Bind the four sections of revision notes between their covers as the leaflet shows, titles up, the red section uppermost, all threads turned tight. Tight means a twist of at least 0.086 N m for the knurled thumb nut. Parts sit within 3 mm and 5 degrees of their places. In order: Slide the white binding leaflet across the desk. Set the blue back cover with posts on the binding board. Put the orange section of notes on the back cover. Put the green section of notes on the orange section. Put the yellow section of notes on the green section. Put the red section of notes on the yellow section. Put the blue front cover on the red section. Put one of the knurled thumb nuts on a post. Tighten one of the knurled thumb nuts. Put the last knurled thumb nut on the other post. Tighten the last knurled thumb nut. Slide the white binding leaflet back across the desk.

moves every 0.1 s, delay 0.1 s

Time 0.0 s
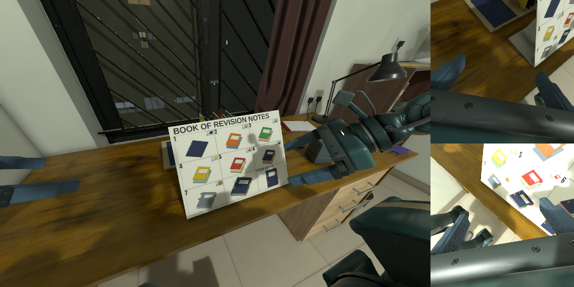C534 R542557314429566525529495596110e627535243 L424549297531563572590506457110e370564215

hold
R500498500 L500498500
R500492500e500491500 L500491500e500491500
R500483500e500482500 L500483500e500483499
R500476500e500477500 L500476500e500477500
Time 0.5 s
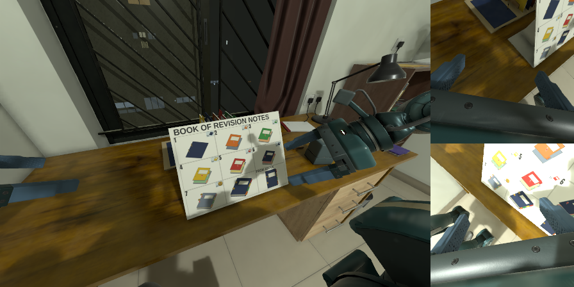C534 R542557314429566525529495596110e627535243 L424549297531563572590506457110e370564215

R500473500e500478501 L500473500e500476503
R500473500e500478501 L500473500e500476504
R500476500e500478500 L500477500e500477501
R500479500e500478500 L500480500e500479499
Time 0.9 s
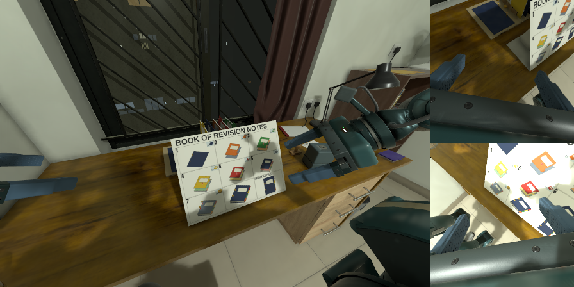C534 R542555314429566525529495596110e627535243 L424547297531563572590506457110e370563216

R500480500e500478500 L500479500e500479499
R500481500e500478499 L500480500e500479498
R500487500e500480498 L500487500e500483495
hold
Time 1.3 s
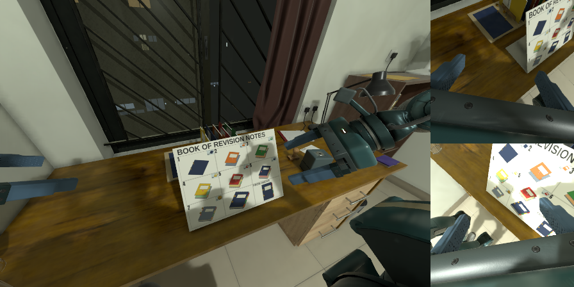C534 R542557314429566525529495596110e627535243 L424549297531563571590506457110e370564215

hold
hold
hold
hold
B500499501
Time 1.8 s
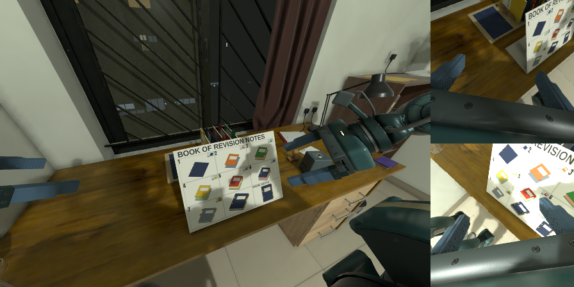C534 R542557314429566525529495596110e627535243 L424549297531563572590506457110e370564215

B500496507
B500490518
B500483530
B500477539
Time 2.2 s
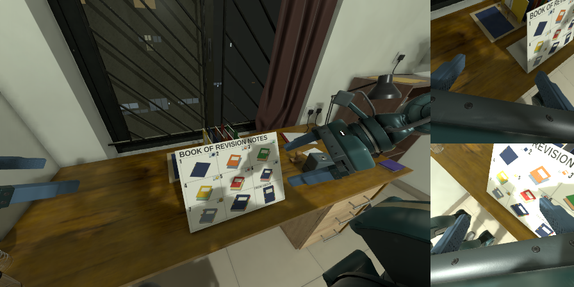C533 R542557314429567525529495596110e627535243 L424549297531563572590506457110e370564215

B501472547
B501468554
B501466558
B501465560
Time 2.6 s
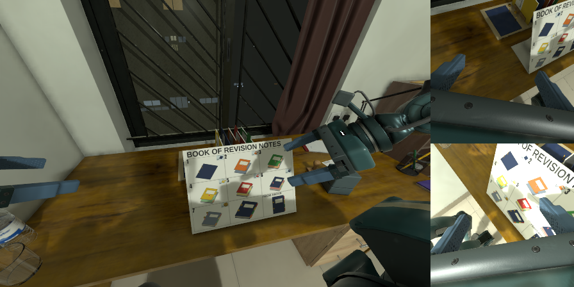C534 R542557314429566524529495596110e627535243 L424549297531563572590506457110e370564215

B502465561
B502467558
B501470553
B500474546
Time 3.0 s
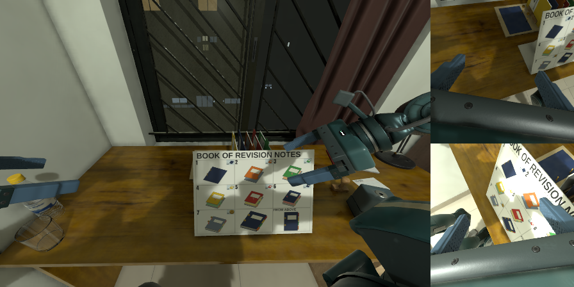C534 R542558314429566524529495596110e626535240 L424549297531563572590506457110e368564217

B500478538
B500484527
B500491516
hold
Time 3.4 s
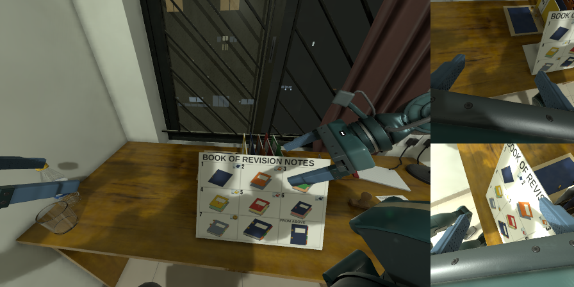C534 R542558314429566524529495596110e627535243 L424549297531563572590506457110e370564215

hold
hold
hold
R507500502500500501489
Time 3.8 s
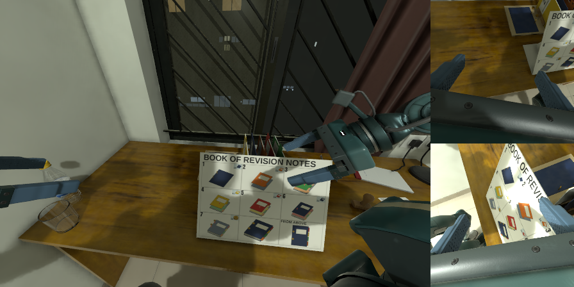C534 R542557314429566525529495596110e627535243 L424549297531563572590506457110e370564215

R516499505499500502462
R529497510499501504500
R540497513499502506460
R547498515498502507460
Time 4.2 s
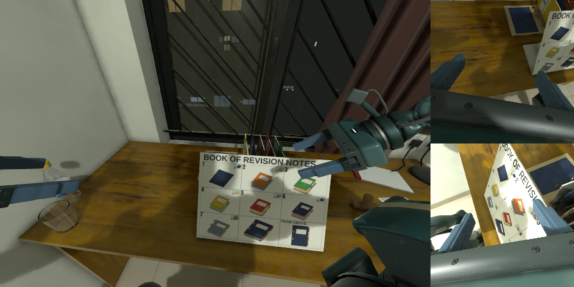C534 R553557318426563525530498595082e626537238 L424549297531563572590506457110e370564215

R550498516498501508460
R550499516497501509463
R550501517497502509500
R549505517497502510500e503510511
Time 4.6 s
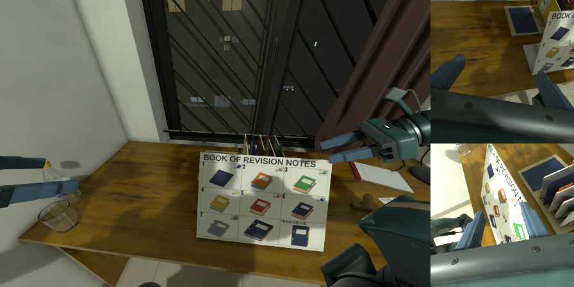C534 R574556325419553524532506595046e626540238 L424549297531563572590506457110e370564215

R547508516496502512500
R544513515495502515500
R539518513494502516500
R528522510494501517500
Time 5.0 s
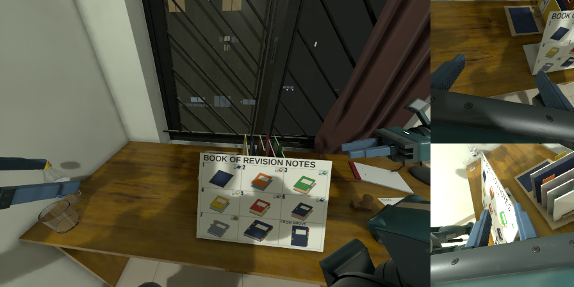C534 R591561331411539523532518593036e627544243 L424550297531563572590506457110e370564214

R518524506493501517500
R509524504493500517500
R503523501493500517500
R497521499493499517500
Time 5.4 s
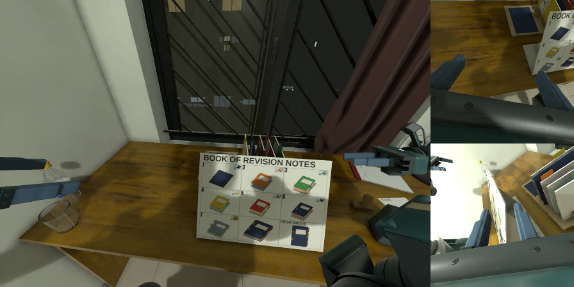C534 R598572333403515521525537590036e628548252 L424550297531563572590506457110e370564214

R494518498493498517500
R494513498493498516500
R495509498494498514500
R497507498496498510500
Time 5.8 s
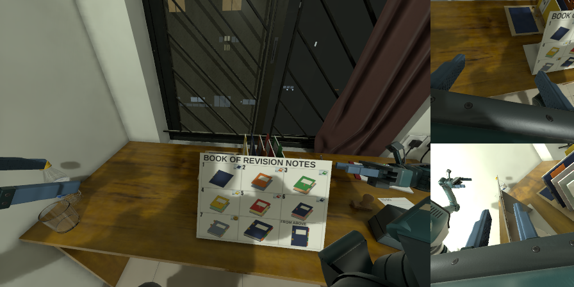C534 R596578332402493518512550586036e627551258 L424550297531563572590506457110e370564214

R498505499496498507500
R499503500490498505500
R499501500482498504500
R500500500468496505500e500494501
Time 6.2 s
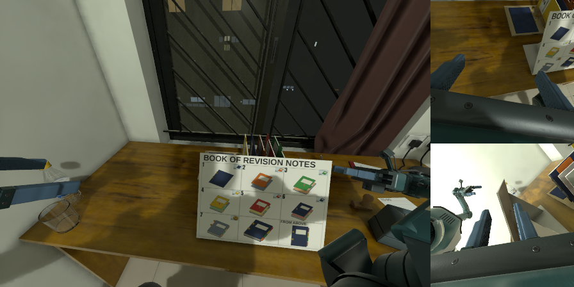C534 R596579332402488517505563577036e627550261 L424550297531563572590506457110e370564214

R500500500455494508500
R500500500448493509500
R500500500447493509500
R500500500447494509500
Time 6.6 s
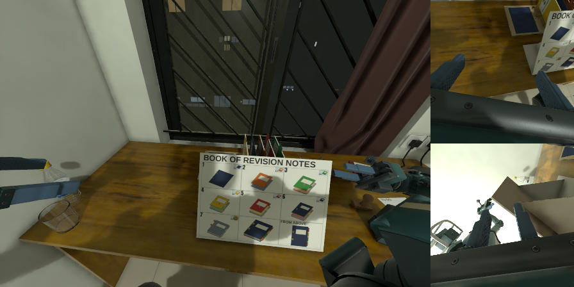C534 R596579332402488516491598516036e627546263 L424550297531563572590506457110e370564215

R500500501447494510500e500493505
R500500500446493510500
R500500500447493510500
R500499500447493509500
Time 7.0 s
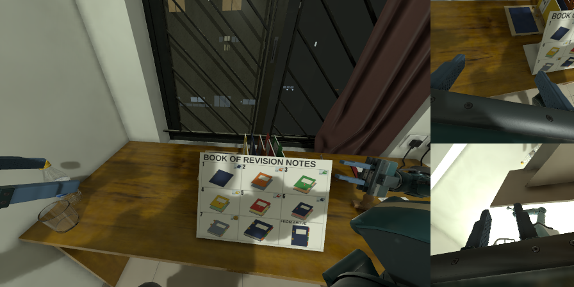C534 R596579332402488517480578441036e627542266 L424549297531563572590506457110e370564215

R500499500447493509500
R500500500447494509500
R500500500447494510500e500498503
R500500500446493510500
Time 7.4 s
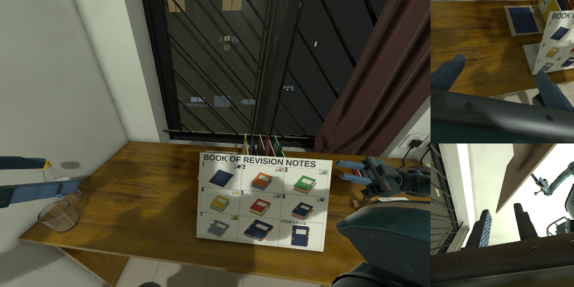C534 R596579332402488517482511402036e626540268 L424549297531563572590506457110e370564215

R500500500449493509500
R500500500461495507500
R499500500474497505500
R500500500487498502500
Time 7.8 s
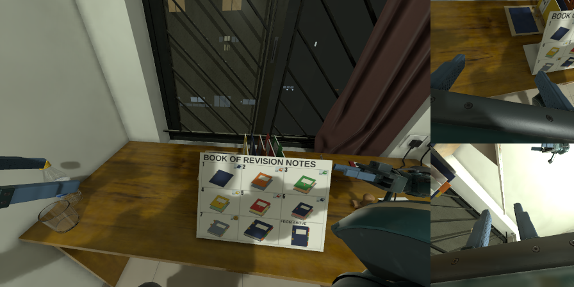C534 R596579332402488517491453412036e626538269 L424550297531563572590506457110e370564215

hold
R500500500500500500500
hold
R499500500
R493500502
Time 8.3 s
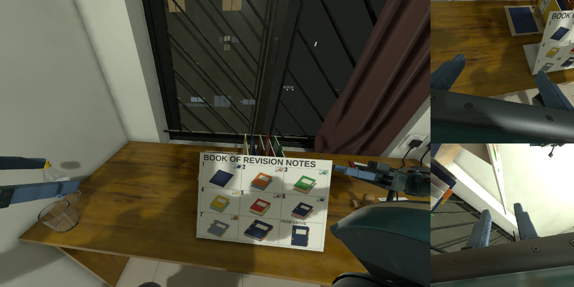C534 R596579332402488516492450414036e626538269 L424550297531563572590506457110e370564215

R486500503
R479499504500501500500
R475498505
R477497504
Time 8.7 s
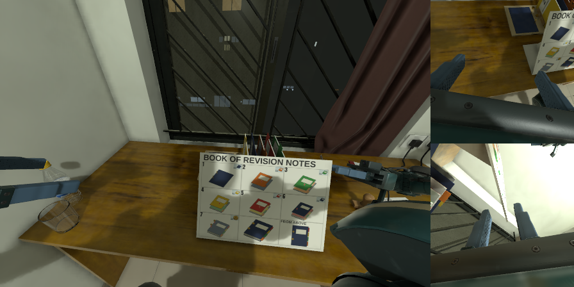C534 R587579334402488517491450414036e626537268 L424550297531563572590506457110e370564215

R482498503
R490499502
hold
hold
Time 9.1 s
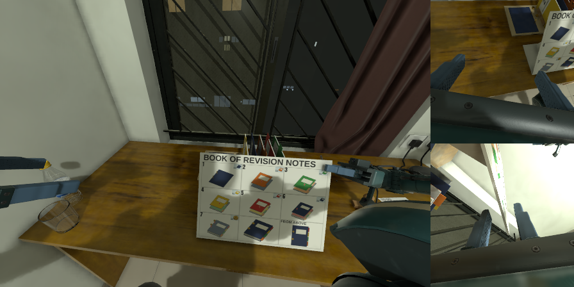C534 R582578334402488517491450414036e626537268 L424550297531563572590506457110e370564215

R501500500500500500464
hold
R500500500
hold
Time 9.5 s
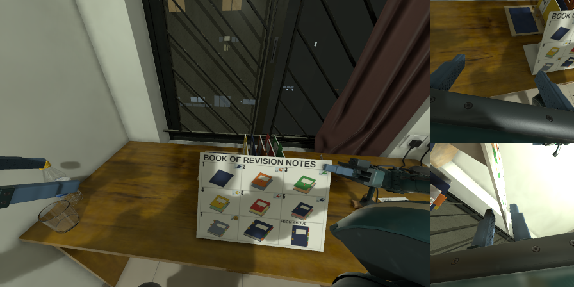C534 R582578334402488517491450414016e626537268 L424550297531563572590506457110e370564215

hold
hold
hold
hold
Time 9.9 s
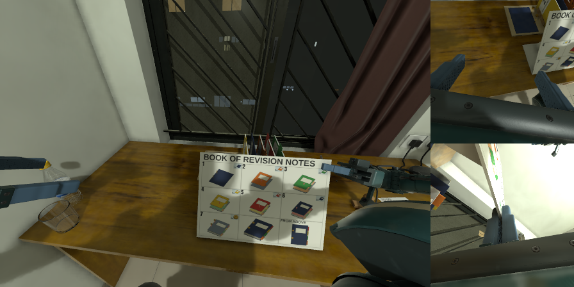C534 R582578334402487517492450414003e626537268 L424550297531563572590506457110e370564215

R494500501
R488500502
R480500503
R474500504501501499500e501503497
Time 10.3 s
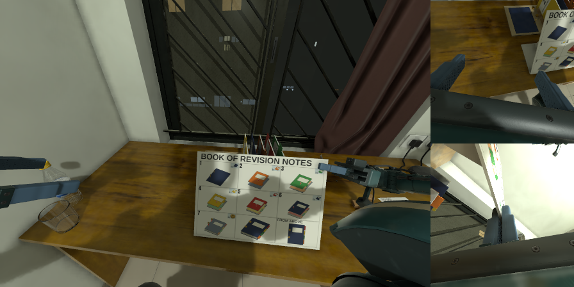C534 R578578335402487517491450414003e626537268 L424550297531563572590506457110e370564215

R465500506
R459500507500502499500
R455501507500502500500
R454500507500502500500
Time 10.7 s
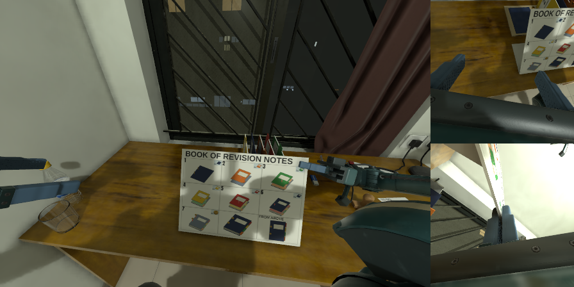C534 R561578338403487520489450414003e626538269 L424550297531563572590506457110e370564215

R454500507500502499500
R454500507501502499500
R454501507501502500500
R454501508
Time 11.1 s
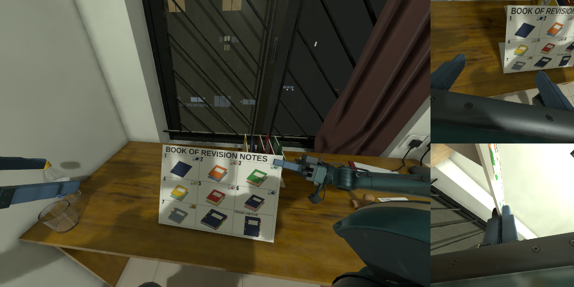C534 R541578340404487523486450415003e625541275 L424550297531563572590506457110e370564215

R454501507500502500500
R454501507
R454501507500502500500
R454501507
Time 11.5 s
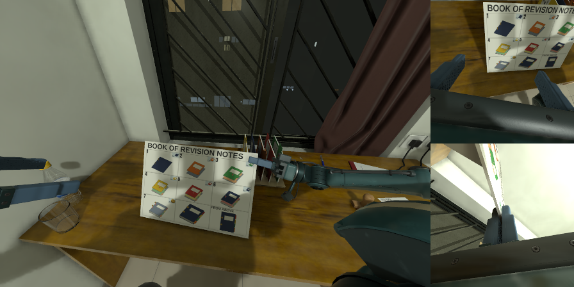C534 R521578343404487526483450415003e621545285 L424550297531563572590506457110e370564215

R454501507500501499500
R454501507500501499500
R455501507500502499500
R455501507500502500500
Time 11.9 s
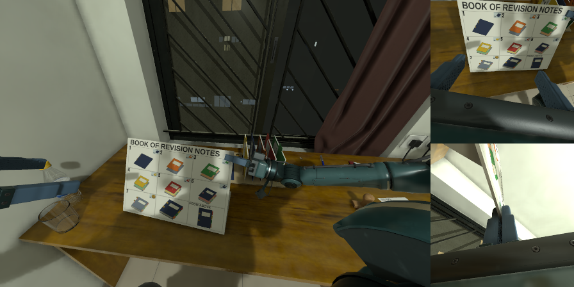C534 R502578346405487529481450416003e613551298 L424550297531563572590506457110e370564215

R454501507500502500500e473516530
R454501508e471515529
R454501508500501499500e468517527
R456501507500502499500e468518523
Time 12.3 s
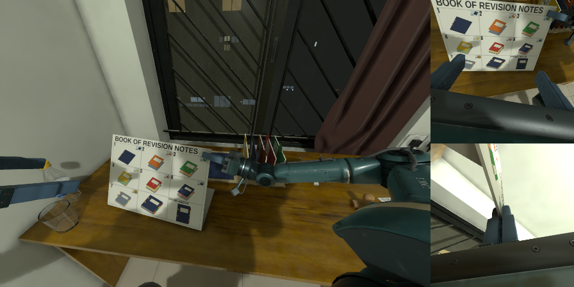C534 R482578349406487532479450416003e601558310 L424549297531563572590506457110e370564215

R463502506
R470502505
R479502504
R485503503
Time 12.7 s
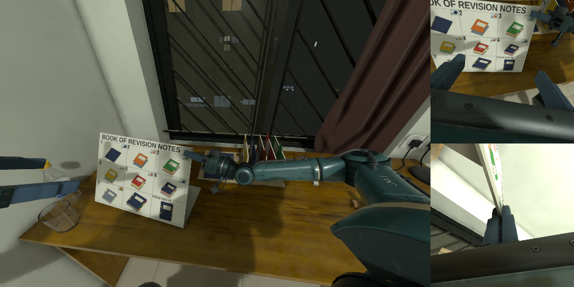C534 R469578351406487533478450416003e591564316 L424550297531563572590506457110e370564215

R492503502
hold
hold
R500500500500500500500
hold
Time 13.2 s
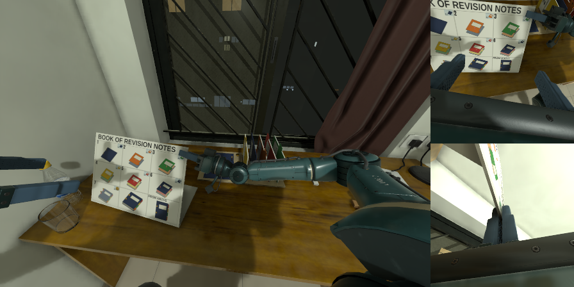C534 R467578351406487532478450416003e589564317 L424550297531563572590506457110e370564215

hold
hold
R500500501500500500533
hold
hold
